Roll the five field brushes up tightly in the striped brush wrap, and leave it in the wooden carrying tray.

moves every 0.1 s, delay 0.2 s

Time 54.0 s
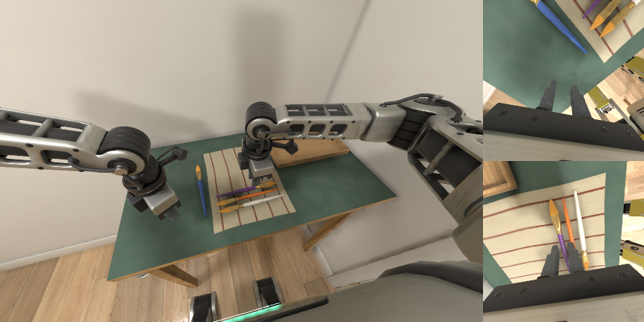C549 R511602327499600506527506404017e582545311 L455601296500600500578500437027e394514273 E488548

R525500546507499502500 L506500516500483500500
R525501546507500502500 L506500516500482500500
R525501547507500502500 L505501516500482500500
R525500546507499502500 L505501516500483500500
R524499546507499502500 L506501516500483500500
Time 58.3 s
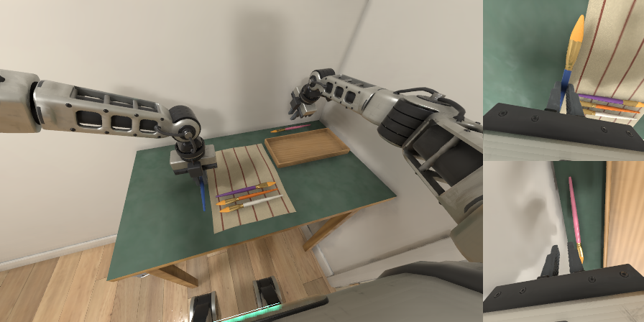C549 R554602406486588545527547416017e579545312 L470605320500600500599500513011e414519288 E488548

L515500497500517500500
L515501497500517499500
L515501496500517499500
L515500496500517500500
L515500497500518500500
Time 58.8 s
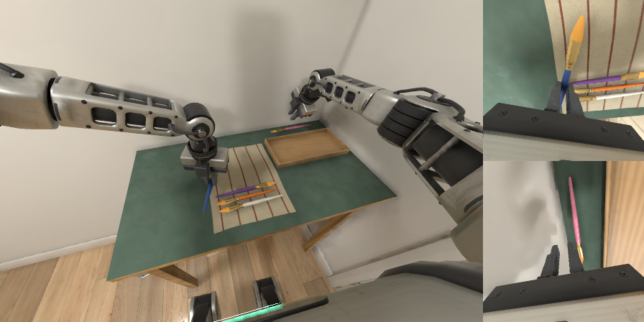C549 R554602406486588545527547416017e579545312 L479605318500600500598500480011e419520290 E488548

L515501497500518500500
L515502497500517500500
L515501496501517500500
L515500496501518500500
L515501496500518500500
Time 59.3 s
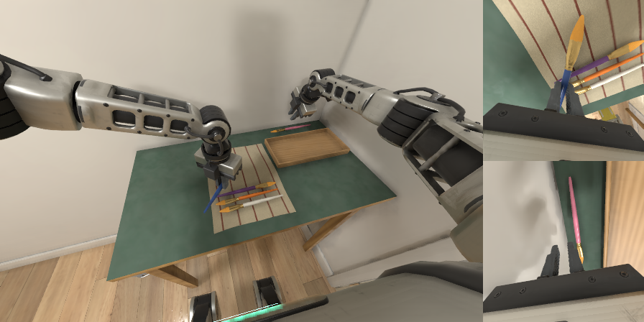C549 R554602406486588545527547416017e579545312 L487605317500600500586500449011e425522292 E488548

L515501497500517500500
L515501497500517500500
L515501496500517500500
L515501496500517500500
L516501497500518499500
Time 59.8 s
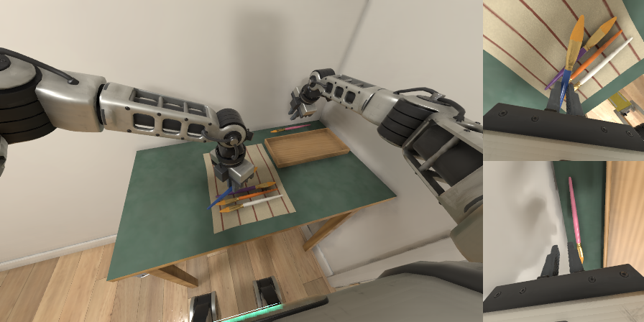C549 R554602406486588545527547416017e579545312 L495606314500600500564500423011e432524293 E488548

L515501497500518499500
L515501496500517500500
L515501496500517500500
L514500497500516500500
L509500498500510500500
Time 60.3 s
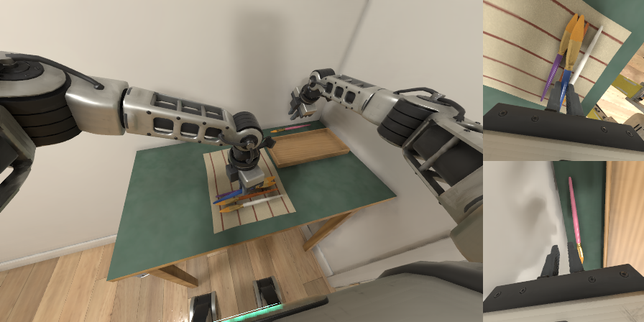C549 R554602406486588545527547416017e579545312 L503606313500600500538500408011e438526294 E488548

hold
hold
hold
R503513500500501500507 L500510500500500500500
R506526500500502500500 L500519500
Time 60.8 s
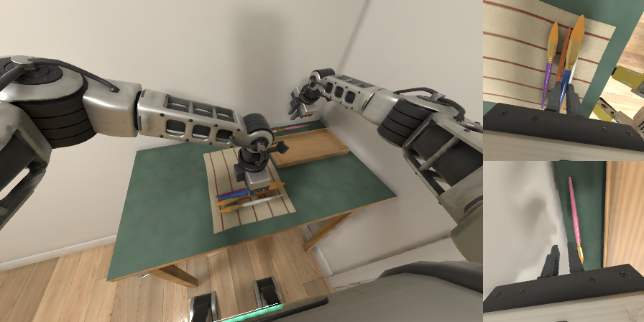C549 R554602406486588545527547416017e579545312 L506606312500600500527500404011e440526295 E488548

R506530499500502500500 L500521500
R505525499 L499516500
R502520500 L500509500
R501515500
R500508500
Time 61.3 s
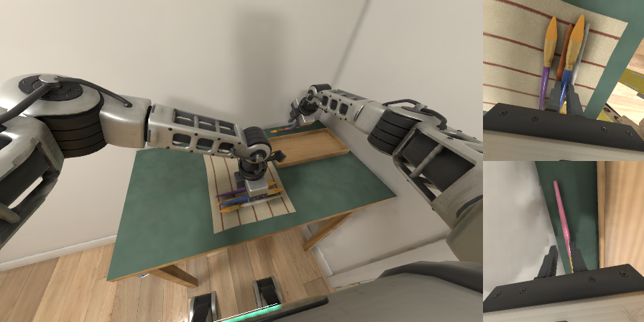C549 R557615406487588545525547415024e575551312 L506615312500600500527500404011e442532295 E488548

hold
hold
R500504500499500500476 L500500500500500500510
L500500500500500500509
hold
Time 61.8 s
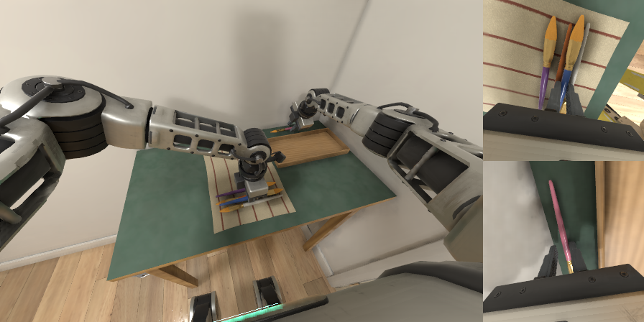C549 R557616407487588545525547415000e574552312 L506615312500600500527500404021e442532295 E488548

hold
hold
hold
R501497500 L500497500
R500483500 L499483500
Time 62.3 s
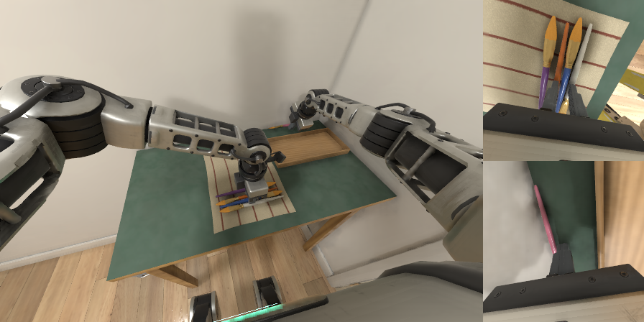C549 R557617406487588545525547415000e573552312 L506615312500600500527500404020e442531295 E488548

R498469497 L495469498e493477499
R490468484498500500500 L481470490
R482477469495500499500 L466479482
R476488460494501498500 L457490477
R473496456493501498500 L454498475
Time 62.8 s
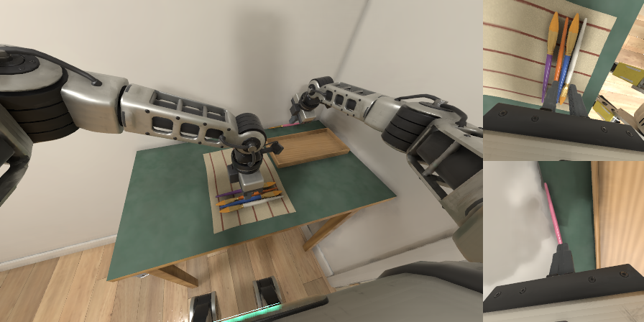C549 R553605399488590542525544414000e584546309 L498603308500600500527500404020e432522293 E488548

R473500455492500498500 L453501475
R473501455492500498500e509493496 L452501476
R472501454492500498500 L452501475
R472501454492500498500 L454501475e459493474
R472501454493500499500 L456501477
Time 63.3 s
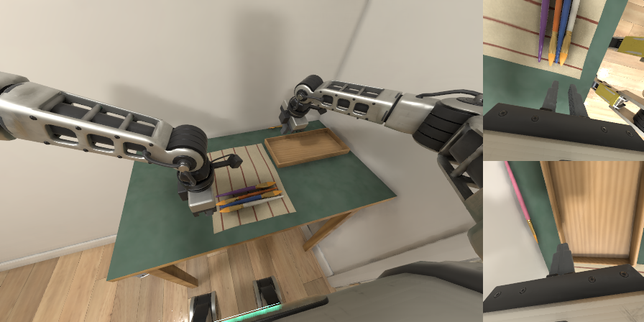C549 R538604375492595530526531409000e592542306 L472602294501600501527500404020e407517283 E488548

R473501454493500499500 L459500479
R473501454492500498500 L465500481
R472501455492500498500 L472501485
R472501455492500498500 L484501492
R473501455492500498500
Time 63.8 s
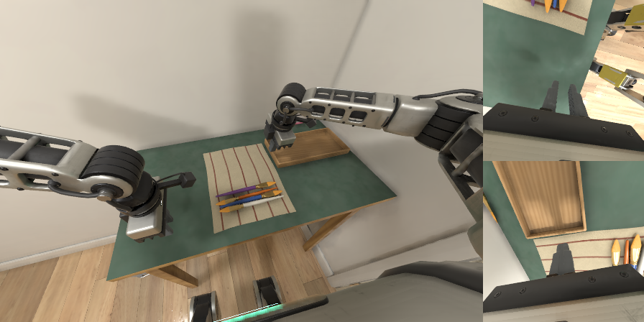C549 R523604350495598518527519405000e590543307 L452603284501600500527500404020e388516267 E488548

R473500455492500498500 L500500500
R473500455493500498500
R474503458493500498500
R477507463494500499500
R484515474496500499500 L500500500
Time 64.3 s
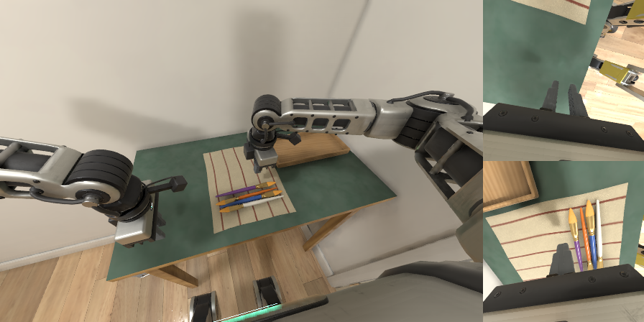C549 R509604326499600505527505404000e580545311 L450603283500600500527500404020e387516266 E488548

R492522485497500500500
R497522494
R499518499
R500510501
R500503500
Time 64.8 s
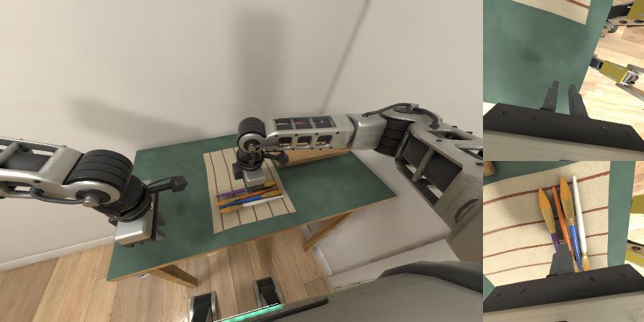C549 R504615318500600500527500404000e576551311 L450603283500600500527500404020e387516266 E488548

R500500500
hold
R500497501
R501483502
R503469506501500500500
R511472521505500500500
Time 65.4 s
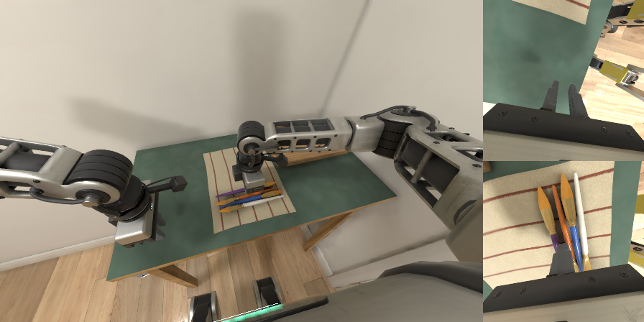C549 R504610319500600500527500404000e576550311 L450603283500600500527500404020e387516266 E488548

R520483536509500502500
R526492545510500503500
R527497548511500503500
R527499549512500503500
R527499548511500503500
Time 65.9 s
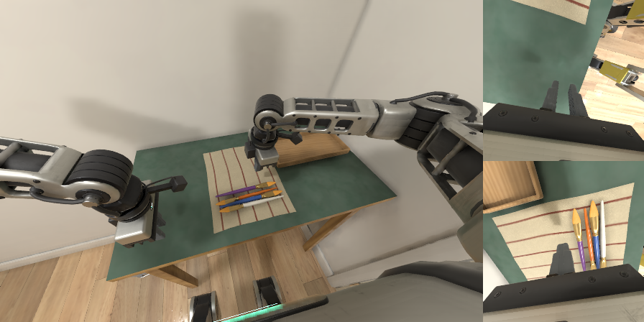C549 R515603337496599515526516405000e586544309 L450603283500600500527500404020e387516266 E488548

R528499548511500503500
R528499548512500503500e514495492
R527500547512500503500
R527499548512500503500
R528499548511500503500
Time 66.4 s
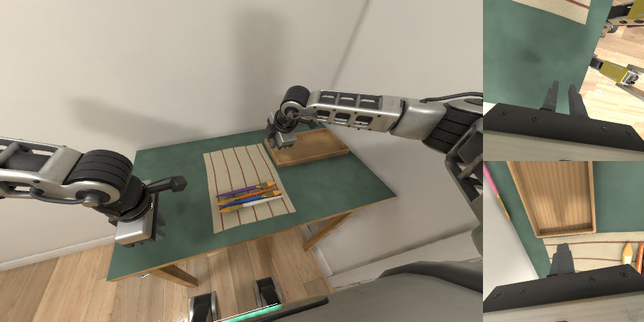C549 R531603366490592538525539411000e595543304 L450603283500600500527500404020e387516266 E488548

R527498548511500503500
R527499547512500503500
R527499546512500503500
R526499546511500504500
R523500545510500503500
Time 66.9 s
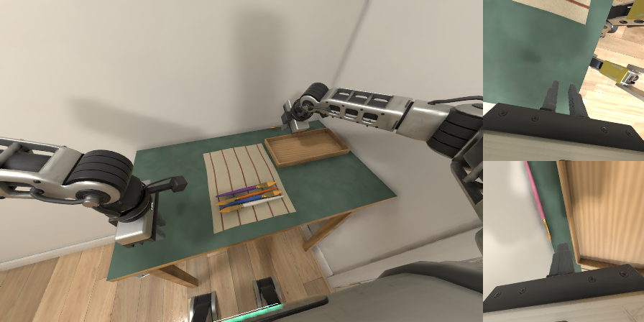C549 R547602392485581556522558422000e596544303 L450603283500600500527500404020e387516266 E488548

R517507539508500502500
R510514532506500502500
R504518523
R500517516
R498510508
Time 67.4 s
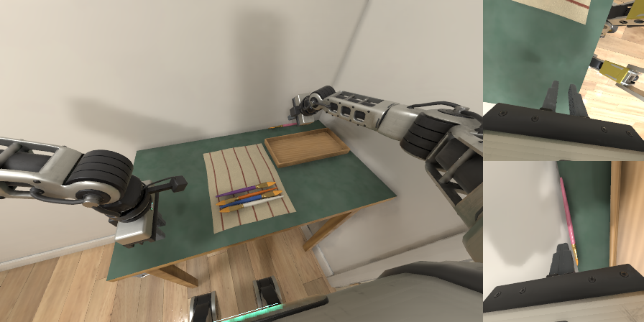C549 R554608410482574564520567428000e586550307 L450603283500600500527500404020e387516266 E488548

hold
hold
hold
R499504503504500501500
R498508506508500502500
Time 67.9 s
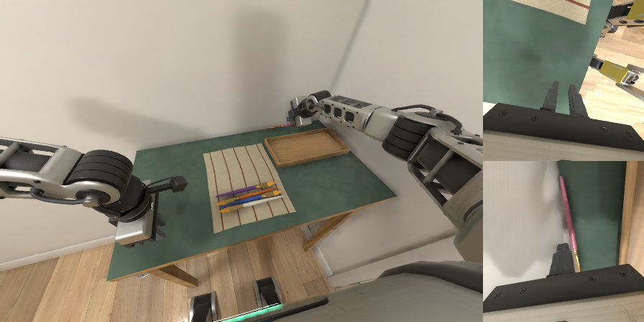C549 R554609411482574564520567428000e583551309 L450603283500600500527500404020e387516266 E488548

R498509505507500502500
R499507503505500501500
hold
R500502500
hold
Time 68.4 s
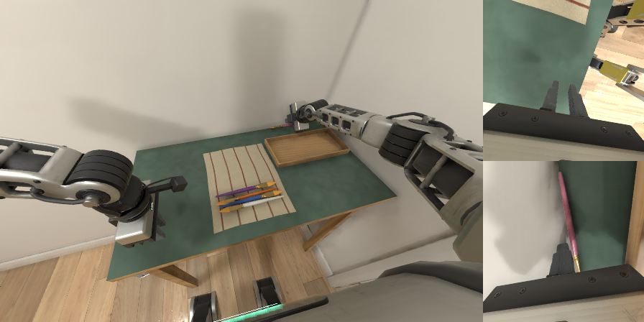C549 R553613413481567572518574436000e582555308 L450603283500600500527500404020e387516266 E488548

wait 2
R500502500
R500503501
R500503501
R499502500
R500502499499500500500
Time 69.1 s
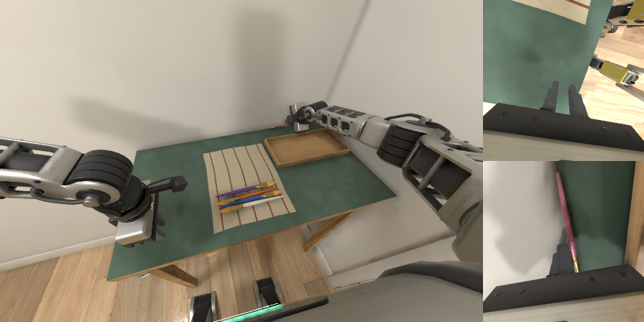C549 R553614414481567572519574436000e582555308 L450603283500600500527500404020e387516266 E488548

R500502499498500500500
R501501499495500499500
R501502498493500498500
R501503498492500497500
R501503498491500497500
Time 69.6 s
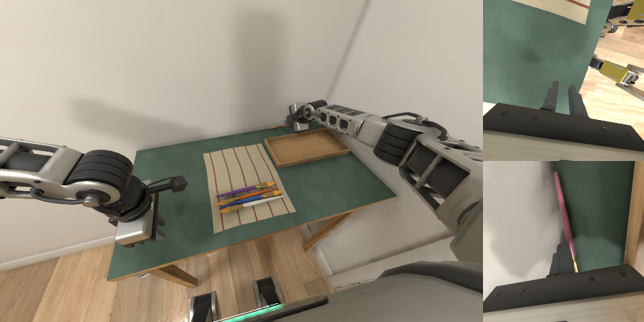C549 R553614413482572567519570431000e580554309 L450603283500600500527500404020e387516266 E488548

R502504497491500498500
R502505497492500498500
R502505496493500497500
R502505495493500497500
R502505495493500498500
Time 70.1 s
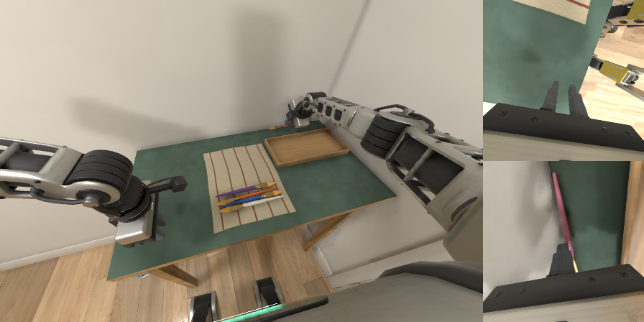C549 R554615412485582555523557421000e573552312 L450603283500600500527500404020e387516267 E488548

R502505496494500499500
R502505495495501498500
R502505494496501498500
R502504494496500499500
R502504494496500499500
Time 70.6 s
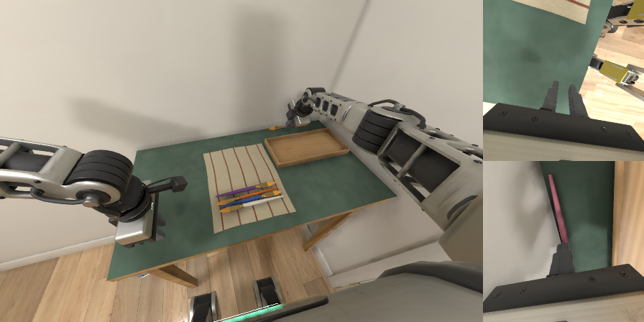C549 R554615409487587548523550416000e570551313 L450603283500600500527500404020e387516267 E488548

R502503495496500499500
R502503495496500499500
R501501497498500499500
hold
hold
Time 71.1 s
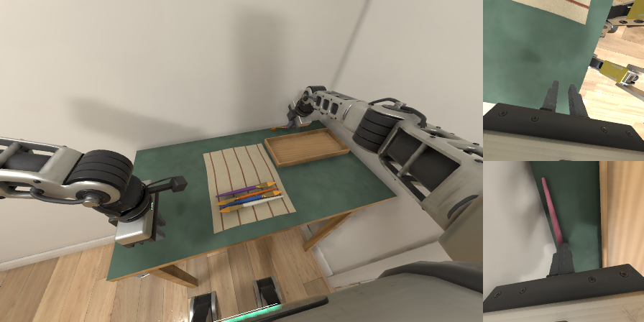C549 R555616406489590542524544413000e569550313 L450603283500600500527500404020e387516266 E488548

R501501498
R501502496
R501502495
R501501496
R501501496
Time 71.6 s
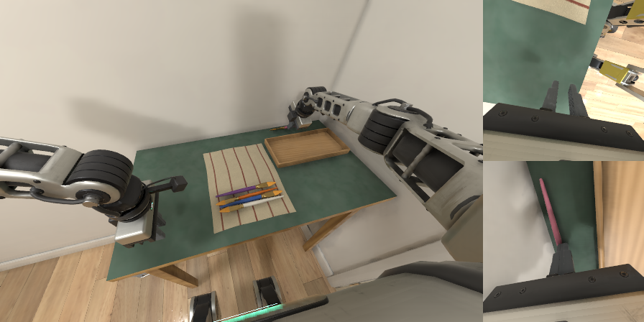C549 R555617405489590542524544413000e573551312 L450603283500600500527500404020e387516266 E488548

R502500496
R501498496
R501494497
R500490499
R499489502
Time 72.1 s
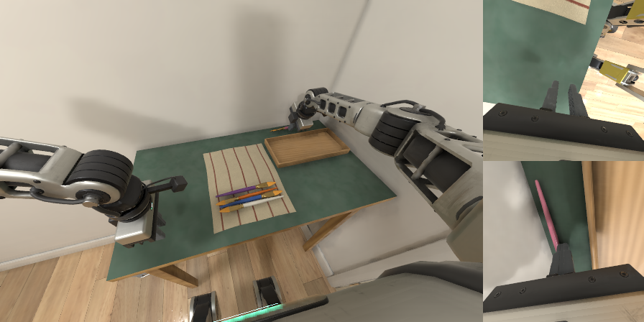C549 R556616403489590542524544413000e578550311 L450603283500600500527500404020e387516266 E488548

R498492508502500501500
R496495513504500501500
R496499514504500501500
R496501512504500501500
R498501507
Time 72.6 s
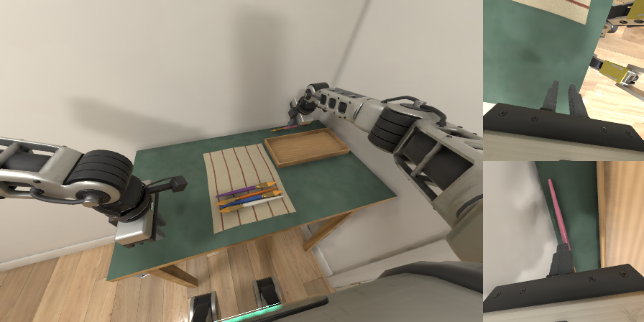C549 R555612408487587547523548416000e574549313 L450603283500600500527500404020e387516266 E488548

hold
hold
hold
R500504502501500500500
R500507503502500500500
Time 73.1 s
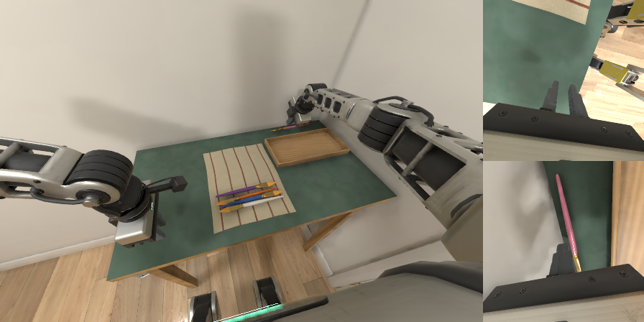C549 R554613409487587548523550416000e571549313 L450603283500600500527500404020e387516266 E488548

R499507502
R500505500500500500500
R501504496498500500500
R502502494496500499500
R502501494495500499500
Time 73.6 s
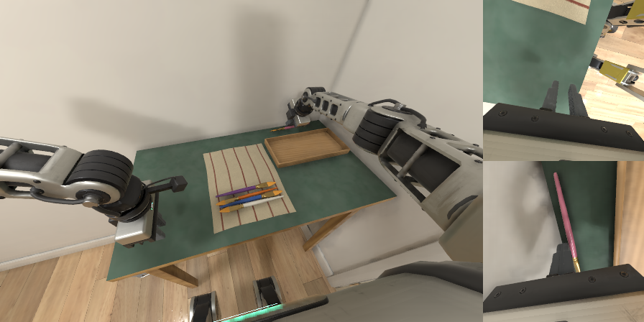C549 R554615409487587548523549416000e570551313 L450603283500600500527500404020e387516266 E488548

R501501494495500499500
R502501493496500499500
R502501492496500499500
R503502492497500499500
R503504492497500499500
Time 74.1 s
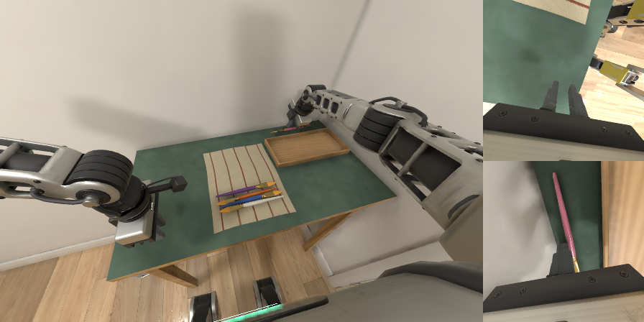C549 R555615406489590541524543413000e570550314 L450603283500600500527500404020e387516266 E488548

R503505492497500499500
R502506492497500499500
R502506492497500499500
R502505493
R501502494498500499500
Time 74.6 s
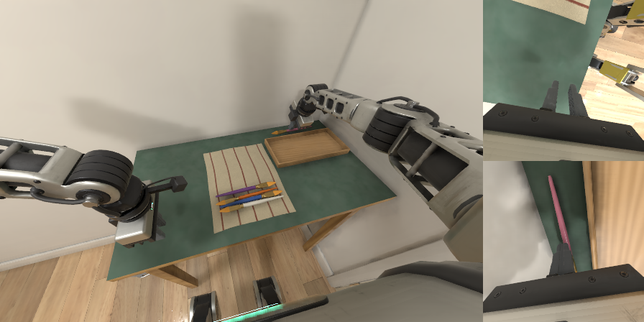C549 R556615402490592537524539411000e575549313 L450603283500600500527500404020e387516267 E488548

R500498497
R497493499498500499500
R495488501497500499500
R492488501496501497500
R491491502497502494500
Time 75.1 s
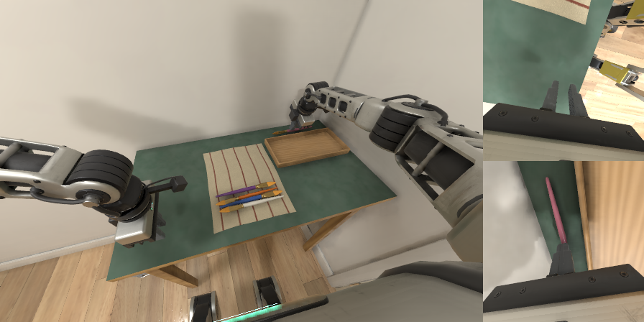C549 R556613401491594534525535410000e575547313 L450603283500600500527500404020e387516266 E488548

R494495501
hold
hold
hold
R501509498497499502522
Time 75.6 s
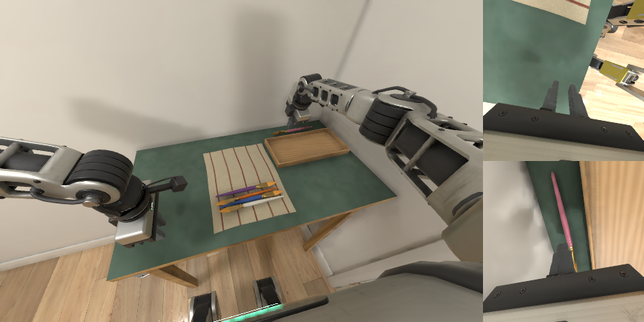C549 R553610401497595531525531408000e570546314 L450603283500600500527500404020e387516266 E488548

R504517497495498504500
R502519498
R501515499
R500508500
R500502500500500500500
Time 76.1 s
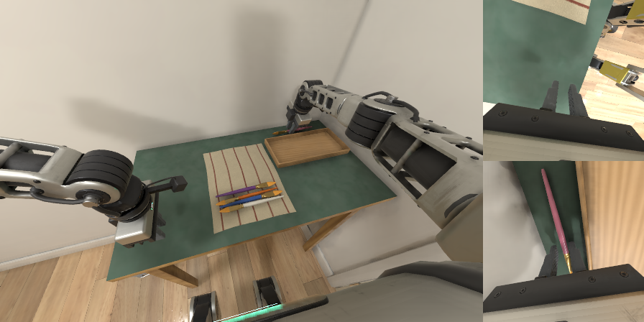C549 R554617400493596527526528407022e564549315 L450603283500600500527500404020e387516266 E488548

hold
hold
R500502500500500500478
hold
hold
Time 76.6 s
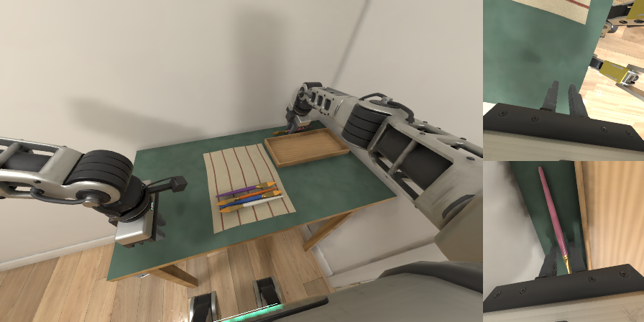C549 R554618400493596527526528407011e563549315 L450603283500600500527500404020e387516266 E488548

hold
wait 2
R500493500
R500478500
R496469495499500500500
R489472484498500500500
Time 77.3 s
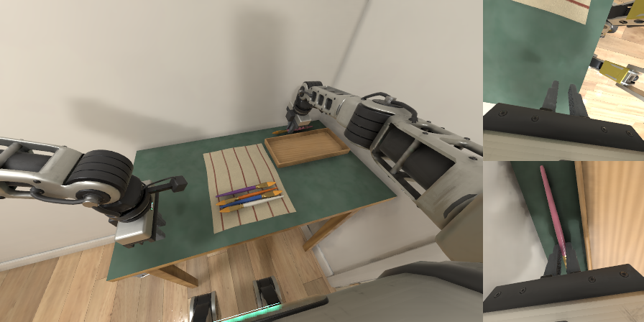C549 R554613400493596527526528407010e567547315 L450603283500600500527500404020e387516266 E488548

R485479476498500499500
R479488466497500499500
R473496458495500499500
R470501454495500499500
R469501454495500499500
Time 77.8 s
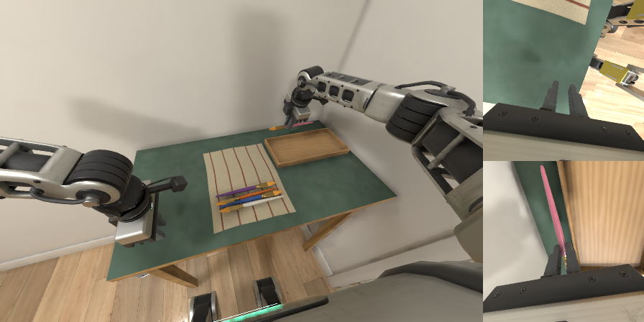C549 R543604383495597522526522406010e583542311 L450603283500600500527500404020e387516266 E488548

R470502454495500499500
R470502454495500499500e503497499
R470502453495500499500
R469501453495500499500
R469501454494500499500
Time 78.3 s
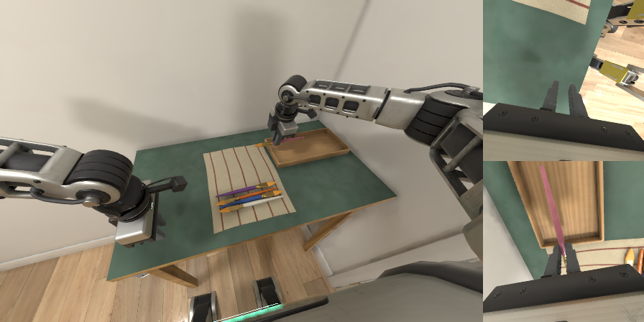C549 R528604360497599515527515405010e587541309 L450603283500600500527500404020e387516266 E488548

R469501454494500499500
R469501454495500499500
R469502454496500499500
R471502456496500499500
R473501459496500499500
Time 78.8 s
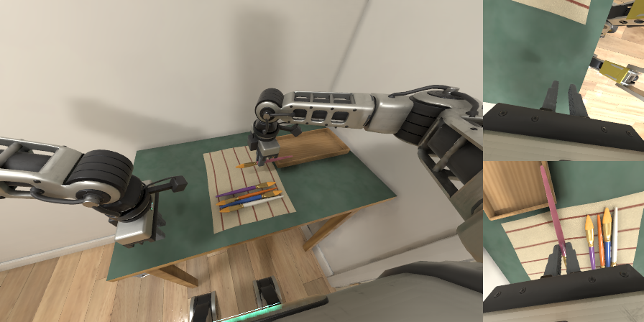C549 R510605332499600506527506404010e581543311 L450603283500600500527500404020e387516266 E488548

R477500465496500499500
R480500471496500499500
R488500482
R496500493
hold
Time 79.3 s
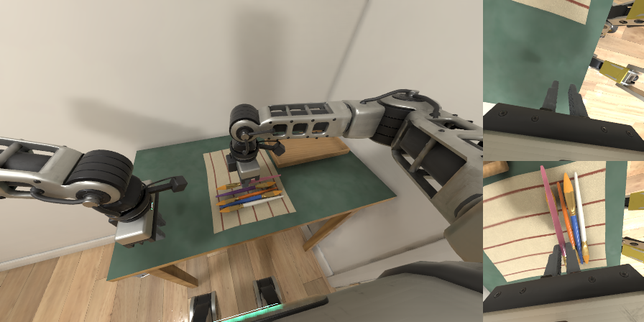C549 R500605317501600500527500404010e572545314 L450603283500600500527500404020e387516266 E488548

hold
R500512500
R500523500
R500524500
R500518500
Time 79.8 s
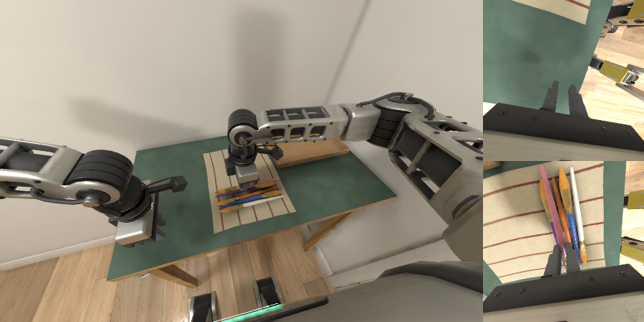C549 R500611317501600500527500404010e571548314 L450603283500600500527500404020e387516266 E488548

R500510501
hold
hold
hold
R500500500500500500510 L500500500500500500514
R500500500500500500508
